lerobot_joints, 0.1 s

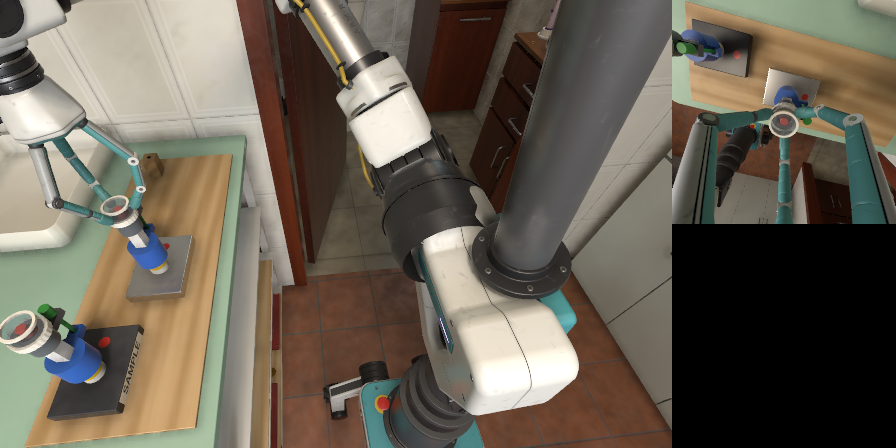R joints -21 136 50 106 134 -88 155, 531 -245 1058, -7 4 -100, -31 -95 -2, 33, tips 0 -23 198, 21 11 199, -19 12 199. Torso joints 222. Base. Camera 236 169 1458, -7 -64 -77, -99 13 -1
{"j1.pos": -20.6, "j2.pos": 136.5, "j3.pos": 50.0, "j4.pos": 106.5, "j5.pos": 133.9, "j6.pos": -88.0, "j7.pos": 154.6, "grip.pos": 19, "thumb_x.pos": 0.0, "thumb_y.pos": -23.1, "thumb_z.pos": 198.3, "index_x.pos": 20.5, "index_y.pos": 11.2, "index_z.pos": 199.0, "middle_x.pos": -19.1, "middle_y.pos": 12.4, "middle_z.pos": 198.6, "t1.pos": 221.7, "forward.pos": 0.0, "left.pos": 0.0, "turn_left.pos": 0.0}

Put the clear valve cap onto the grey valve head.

{"j1.pos": -20.7, "j2.pos": 136.6, "j3.pos": 49.9, "j4.pos": 106.5, "j5.pos": 134.1, "j6.pos": -88.0, "j7.pos": 154.7, "grip.pos": 21, "thumb_x.pos": 0.0, "thumb_y.pos": -25.1, "thumb_z.pos": 198.4, "index_x.pos": 21.6, "index_y.pos": 11.2, "index_z.pos": 199.0, "middle_x.pos": -20.9, "middle_y.pos": 13.8, "middle_z.pos": 198.8, "t1.pos": 221.6, "forward.pos": -0.1, "left.pos": -0.1, "turn_left.pos": 0.0}
